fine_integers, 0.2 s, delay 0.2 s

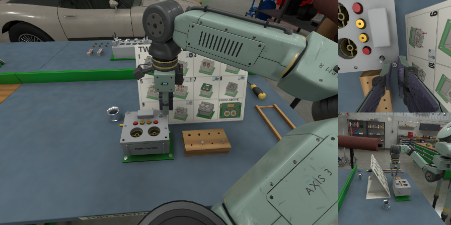R 575 104 991, 0 0 -100, 98 19 0, 11. Base. Head 13 45. Camera 235 18 1317, 69 15 -70, 22 -98 0
57489,10380,99126,20051,24183,-11,1058,0,0,0,2198,7813

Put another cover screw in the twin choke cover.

57509,10366,100016,20034,24185,-29,2261,9,-10,0,2193,7812
